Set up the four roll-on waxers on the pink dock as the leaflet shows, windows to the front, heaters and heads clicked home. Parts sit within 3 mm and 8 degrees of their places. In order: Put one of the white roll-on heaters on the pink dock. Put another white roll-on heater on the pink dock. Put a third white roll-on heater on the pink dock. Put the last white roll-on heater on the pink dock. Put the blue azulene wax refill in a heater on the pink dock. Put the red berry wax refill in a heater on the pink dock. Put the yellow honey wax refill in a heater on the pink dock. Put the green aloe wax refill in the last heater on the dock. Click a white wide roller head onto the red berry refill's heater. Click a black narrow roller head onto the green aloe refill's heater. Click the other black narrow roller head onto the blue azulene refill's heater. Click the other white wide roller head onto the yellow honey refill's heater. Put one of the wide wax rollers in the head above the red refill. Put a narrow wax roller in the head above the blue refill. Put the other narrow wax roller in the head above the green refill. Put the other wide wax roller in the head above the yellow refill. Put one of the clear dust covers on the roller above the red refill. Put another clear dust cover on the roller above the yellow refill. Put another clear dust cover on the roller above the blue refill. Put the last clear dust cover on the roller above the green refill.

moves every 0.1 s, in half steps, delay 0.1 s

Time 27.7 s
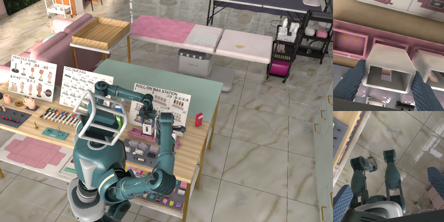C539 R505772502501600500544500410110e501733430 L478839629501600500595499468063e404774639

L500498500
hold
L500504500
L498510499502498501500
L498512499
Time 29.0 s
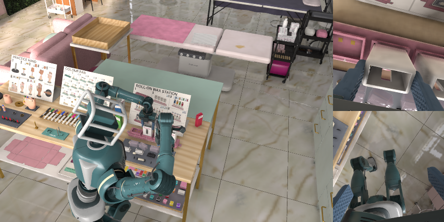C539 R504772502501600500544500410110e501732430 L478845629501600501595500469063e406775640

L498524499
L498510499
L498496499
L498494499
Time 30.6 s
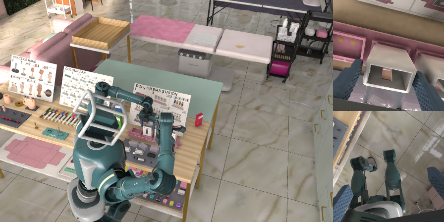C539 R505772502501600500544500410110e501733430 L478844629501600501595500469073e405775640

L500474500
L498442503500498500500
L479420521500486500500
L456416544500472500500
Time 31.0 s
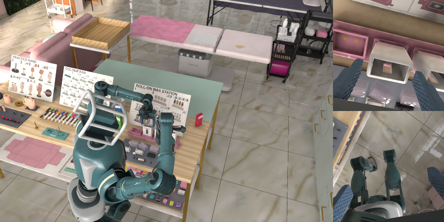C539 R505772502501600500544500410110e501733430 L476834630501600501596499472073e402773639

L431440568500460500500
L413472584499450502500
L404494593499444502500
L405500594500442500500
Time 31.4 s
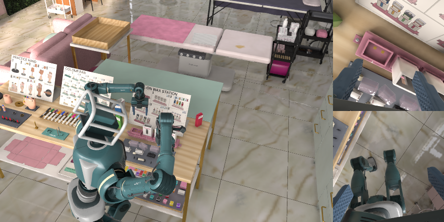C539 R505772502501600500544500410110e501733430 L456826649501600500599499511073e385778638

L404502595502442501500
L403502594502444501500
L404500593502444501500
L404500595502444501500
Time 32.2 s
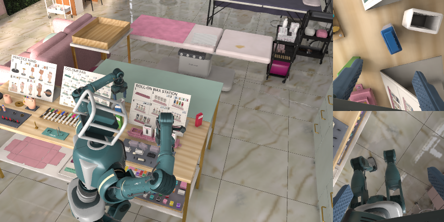C539 R505772502501600500544500410110e501733430 L422826688500600500569500572073e372784634

L499506600503496500500e577462521
L504518571
L503514542504500501500
L504510518
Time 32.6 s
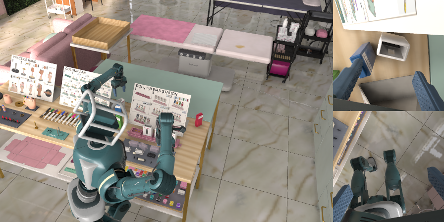C539 R505772502501600500544500410110e501733430 L422829704500600500567500574073e385779638

hold
hold
hold
hold
hold
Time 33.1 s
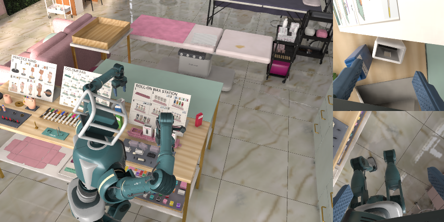C539 R505772502501600500544500410110e501733430 L422829704500600501568500574073e386778638

L503502500
hold
hold
hold
L500520500
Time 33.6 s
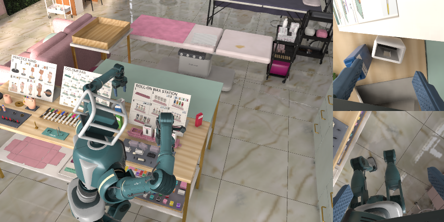C539 R505772502501600500544500410110e501733430 L422830704500600501568500574073e386778638

L498540499498500499500
L497552500
L497552500
L500552500500502500500
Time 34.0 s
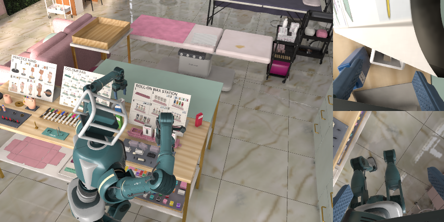C539 R505772502501600500544500410110e501733430 L422839704500600500568500574073e386781639

L500552500
L500548500
L500542500498500499481
L500524500
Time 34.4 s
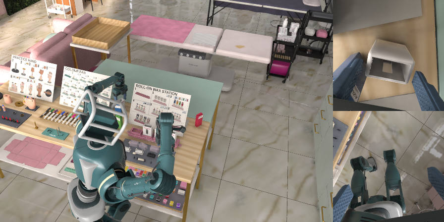C539 R505772502501600500544500410110e501733430 L422849704500600500568500573072e387783639

L500508500
hold
L500496500
L500474500
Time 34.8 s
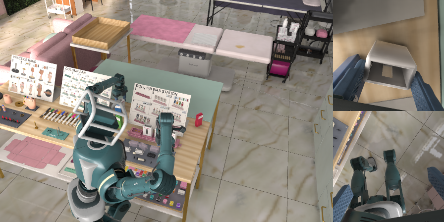C539 R505772502501600500544500410110e501733430 L422850704500600499568500573063e387783639

L500444500
L500410500
L501388498
L502380491
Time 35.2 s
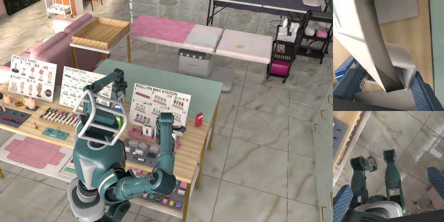C539 R505772502501600500544500410110e501733430 L422833704500600500568500573063e386780638

L500386477
L497422448
L496460419
L507486399500510500500
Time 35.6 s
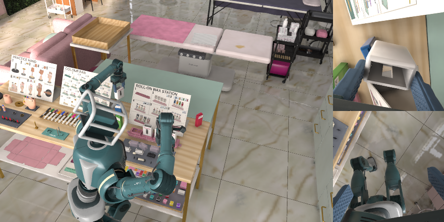C539 R505772502501600500544500410110e501733430 L422816691500600500569500573063e378780636

L522498389500524500500
L543504384497542500500
L560508389497556500500
L571508394497564500500
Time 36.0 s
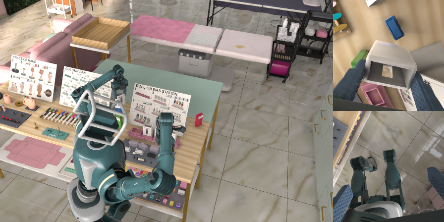C539 R505772502501600500544500410110e501733430 L432816669500600501588499547063e370785633

L575508396497568500500
L575506396497570500500
L575508396497570500500
Re498500499 L575514399497568500500e543468513
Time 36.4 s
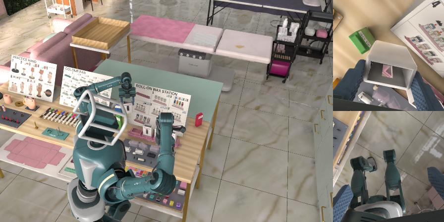C539 R505772502501600500544500410110e501733430 L446817650500600501600500505063e375782635

L571528404497566500500e549464512
L554552426498550499500
L531590453497530500500
L512596481498512499500
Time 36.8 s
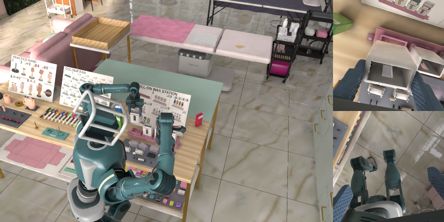C539 R505772502501600500544500410110e501733430 L457828635500600500595501470063e383778638

L503580492498504499500
L501548496
L500520497
hold
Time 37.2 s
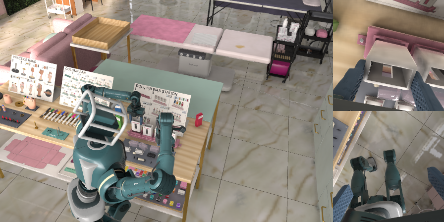C539 R505772502501600500544500410110e501733430 L458839634500600500595500468063e383780638

hold
L499506502
L499512502502500501500
L499516502
L500518500
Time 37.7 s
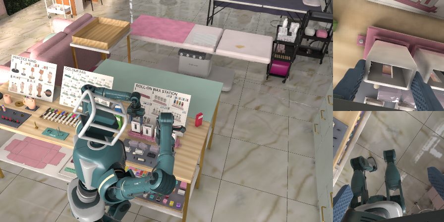C539 R505772502501600500544500410110e501733430 L457841634500600500595501468063e383780638

L500520500
L498522499
L498524499
L500528500
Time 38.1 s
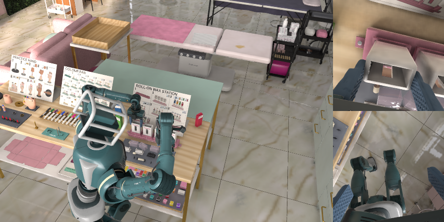C539 R504772502501600500544500410110e501732430 L457844634500600501595501468063e384781638

L500530500
L500526500
L500512500
L500498500
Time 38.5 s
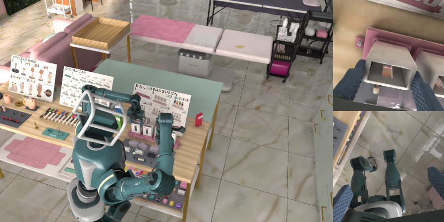C539 R504772502501600500544500410110e501733430 L457844634500600501595500468063e384781638

L500494500
hold
hold
hold
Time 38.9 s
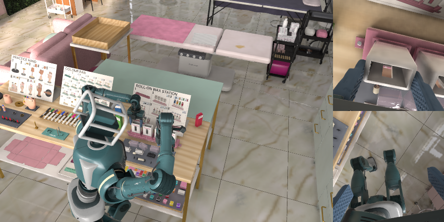C539 R505772502501600500544500410110e501733430 L457844634500600501595500468063e383781638

L500498500500500500500
hold
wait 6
L500500500500500500510
hold
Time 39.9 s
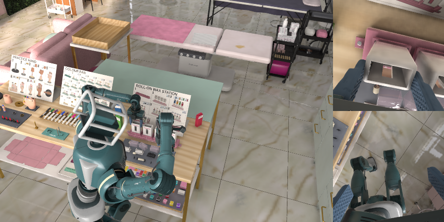C539 R505772502501600500544500410110e501733430 L457844634500600501595500468069e383781638

hold
hold
hold
L500482500499500502500
L499454502
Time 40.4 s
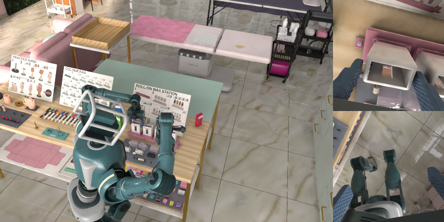C539 R505772502501600500544500410110e501733430 L457844634500600501595500468073e383781638

L487434520499498502497
L466432547500496500500
L448450574500494500495
L437480593500492500495
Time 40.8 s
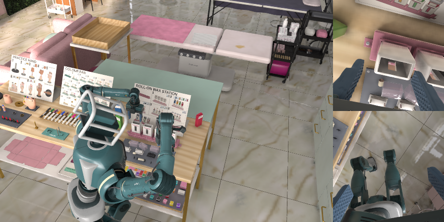C539 R505772502501600500544500410110e501733430 L451830643500600500596500471068e377782636

L431500601500492500500
L429508602502490501497
L429508602502490501500
L429506602502492501500
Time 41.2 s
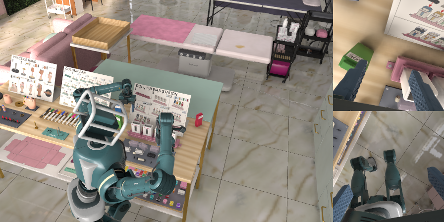C539 R505772502501600500544500410110e501733430 L436831664500600500597500477062e369786633

L431506601502492501500
L432506599502490501497
L446512580
L464522553502496501500
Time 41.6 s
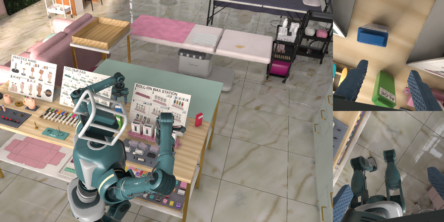C539 R505772502501600500544500410110e501733430 L423832682500600500599500483059e368786633

L483520529
hold
hold
hold
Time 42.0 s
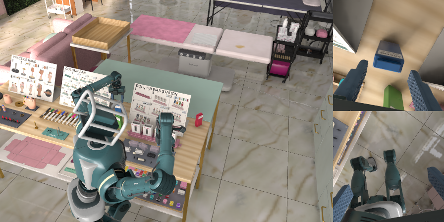C539 R505772502501600500544500410110e501733430 L419835687500600500599500484059e369786633

L500504500501500498509
L498524499
L497544498
L498552499
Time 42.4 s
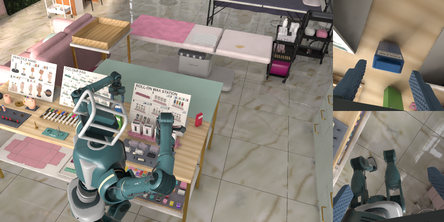C539 R505772502501600500544500410110e501733430 L419840687500600501599500484068e368787632

L500548500500500500475
L501530498
hold
L500500500
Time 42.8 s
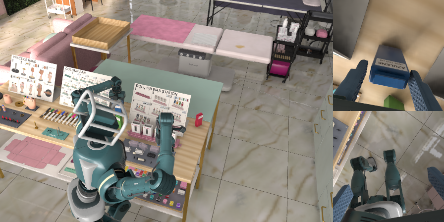C539 R505772502501600500544500410110e501733430 L419846687500600501599500484050e368787633

hold
hold
L500494500500500500492
L500472500
